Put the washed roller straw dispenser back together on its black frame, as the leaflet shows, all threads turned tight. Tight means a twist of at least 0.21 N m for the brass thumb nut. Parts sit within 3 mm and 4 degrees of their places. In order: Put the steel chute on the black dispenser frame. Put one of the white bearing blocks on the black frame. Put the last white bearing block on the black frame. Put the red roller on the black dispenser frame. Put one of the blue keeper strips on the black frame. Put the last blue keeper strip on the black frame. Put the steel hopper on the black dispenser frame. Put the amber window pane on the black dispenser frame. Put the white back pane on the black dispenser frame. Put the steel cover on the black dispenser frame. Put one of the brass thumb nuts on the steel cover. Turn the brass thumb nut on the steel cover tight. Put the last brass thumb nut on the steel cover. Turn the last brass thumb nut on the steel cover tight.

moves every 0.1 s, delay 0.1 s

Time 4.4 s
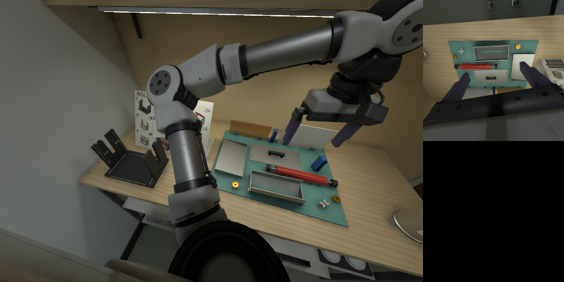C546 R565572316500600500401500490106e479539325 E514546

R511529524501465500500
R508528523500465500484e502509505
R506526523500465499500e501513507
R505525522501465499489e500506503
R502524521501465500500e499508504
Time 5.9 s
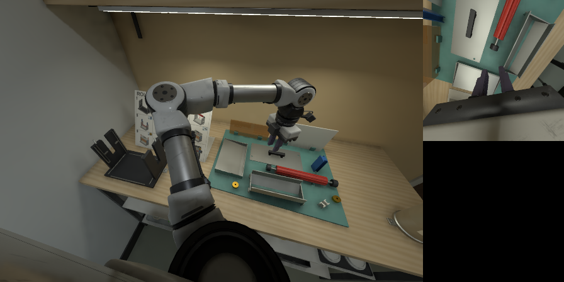C546 R559613347500600500551500414024e472548326 E514546

R479528511500465500500
R476529510500465500500
R474530509500467500500
R476528508501472500500
R479525506501478500500
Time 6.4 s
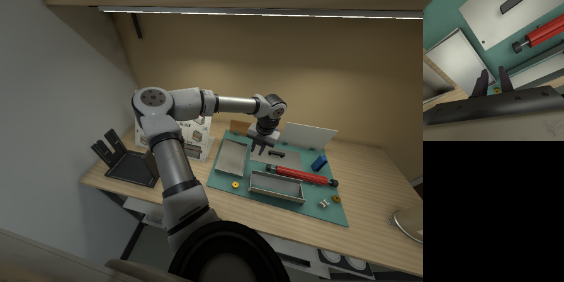C546 R546629352500600500591500459024e464551323 E514546

R485518504500486500500
R491511502500493500500
R496505501500497500500
hold
hold
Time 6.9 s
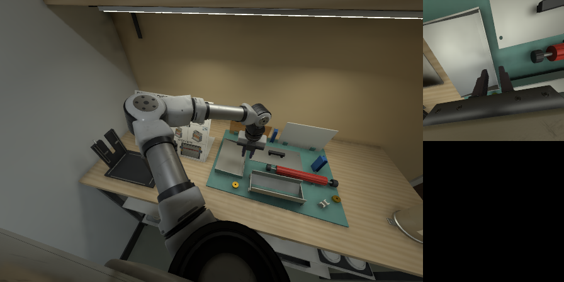C546 R541634353500600499596500473024e461553322 E514546

hold
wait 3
R499505500
R499511499
R499517499
R500522499
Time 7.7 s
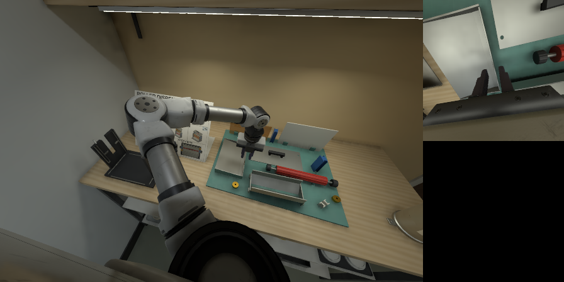C546 R541638353500600499596500473024e461555323 E514546

R499524499
R500522499
R500516500
R500510500
R500505500
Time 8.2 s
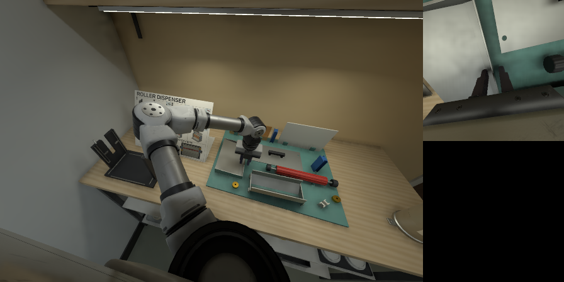C546 R541648353500600499596500473024e461560324 E514546

hold
hold
R500501500500500500476
hold
hold
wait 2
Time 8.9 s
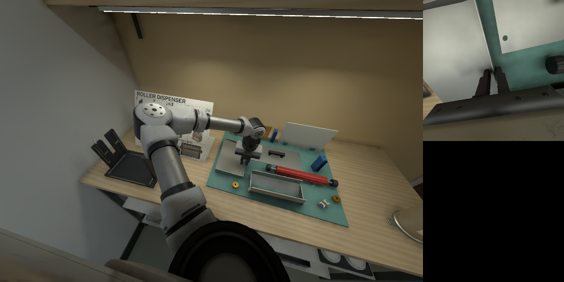C546 R541649353500600500596500473003e462560325 E514546

hold
hold
hold
R500495500
R500489500
R500481500
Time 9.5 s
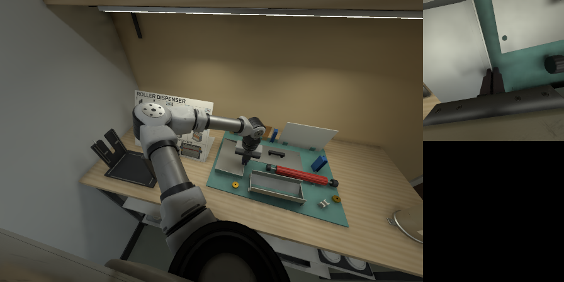C546 R541646352501600499596499473003e461559324 E514546

R500477500
R500480500
R499487501
R500494500
R500498500
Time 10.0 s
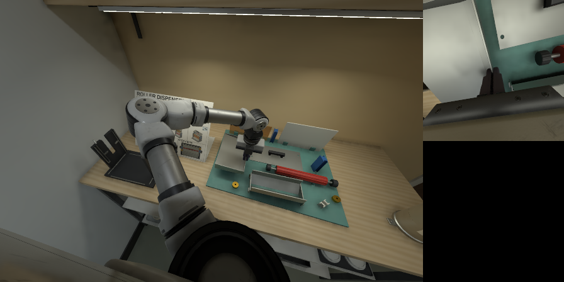C546 R541639353501600499596499473003e460555322 E514546

hold
R500499500501500501500
hold
hold
R496496497500501500500
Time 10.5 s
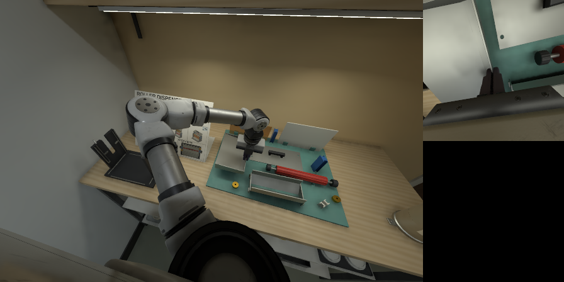C546 R541639352500600500596500473003e461555323 E514546

R491490493500503500500
R483481486501506501500
R477473480501509501500
R470467475500512501500e464498472
R464463473499515500500e458505466
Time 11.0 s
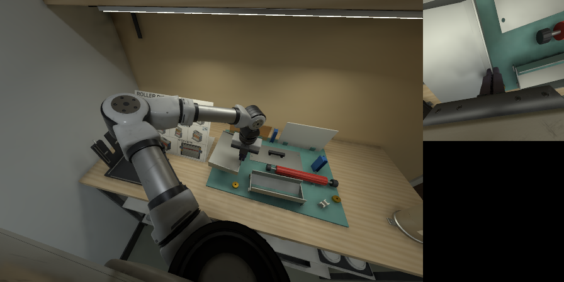C546 R529626342500600501590500457003e449550313 E514546

R459463474499517500500e459499459
R456465476499519501500
R453468478499521501500
R450470480500522501500
R447474483500523501500
